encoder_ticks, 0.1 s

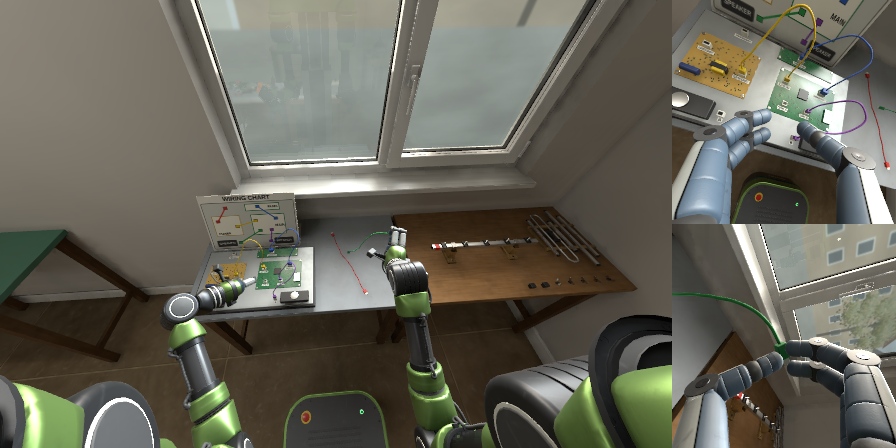R joints -6 -10 134 -7 -80 22, 568 -229 1096, 97 -22 -11, 7 -18 98, 2, tips 0 -10 129, 12 10 131, -12 10 130. L joints 28 -11 121 60 -87 75, 499 284 955, 62 -5 -79, 21 -95 23, 28, tips 0 23 145, 12 -22 147, -12 -22 147. Torso joints 664. Base. Camera 111 -6 1668, 67 -5 -74, -7 -100 0
1981,1932,3574,1968,1140,2297,2,0,-10,129,12,10,131,-12,10,130,2369,1925,3427,2727,1060,2898,28,0,23,145,12,-22,147,-12,-22,147,664,0,0,2048

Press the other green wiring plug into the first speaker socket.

2009,1910,3585,1948,1187,2151,0,0,-7,128,12,3,126,-12,3,126,2321,1914,3447,2713,1092,2923,28,0,23,146,12,-22,146,-12,-22,147,664,0,0,2048
